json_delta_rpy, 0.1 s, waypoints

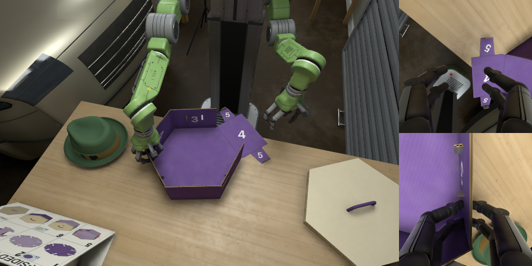R 704 -164 88, 11 -11 -99, 72 -68 15, 0, tips 19 -8 142, 18 8 142, -18 8 141, -18 -8 141. L 454 281 120, 9 -11 -99, 64 -76 14, 67, tips 18 42 147, 18 -41 147, -18 -42 146, -18 42 146. Base. Camera 1042 181 868, -52 -20 -83, -27 96 -6

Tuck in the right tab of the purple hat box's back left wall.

{"right": {"position": {"x": 8.3, "y": 4.6, "z": -0.2}, "rotation": {"roll": 0.0, "pitch": -0.4, "yaw": 3.0}, "thumb": {"thumb_x": -0.1, "thumb_y": 16.1, "thumb_z": -9.1}, "index": {"index_x": 0.0, "index_y": -23.0, "index_z": -12.0}, "middle": {"middle_x": 0.0, "middle_y": -34.0, "middle_z": -27.9}, "ring": {"ring_x": 0.0, "ring_y": 34.0, "ring_z": -26.9}}, "left": {"position": {"x": -0.4, "y": 0.4, "z": 0.0}, "rotation": {"roll": -0.1, "pitch": 0.1, "yaw": -0.8}, "thumb": {"thumb_x": 0.0, "thumb_y": 0.2, "thumb_z": 0.0}, "index": {"index_x": 0.0, "index_y": -0.3, "index_z": 0.0}, "middle": {"middle_x": 0.0, "middle_y": -0.1, "middle_z": -0.1}, "ring": {"ring_x": 0.0, "ring_y": -0.5, "ring_z": -0.2}}, "base": {"forward": 0.1, "left": -0.5, "turn_left": 0.0}}
